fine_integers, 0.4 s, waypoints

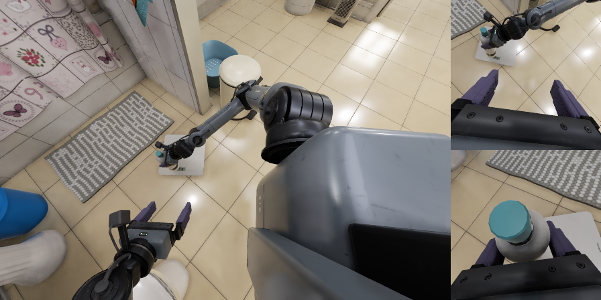R 514 -271 242, 70 6 -71, 9 -100 0, 68. L 314 -40 569, -5 -64 -77, -99 -7 11, 94. Base. Camera 163 -55 1013, 3 -36 -93, -100 -10 0
51419,-27126,24206,-28691,-1298,-11869,6839,31439,-3965,56867,18881,-16937,5619,9400,0,0,0

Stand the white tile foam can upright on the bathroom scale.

51836,-27199,24408,-28685,-1294,-11912,5856,31780,-4022,56942,18874,-16944,5646,9400,-578,95,-121
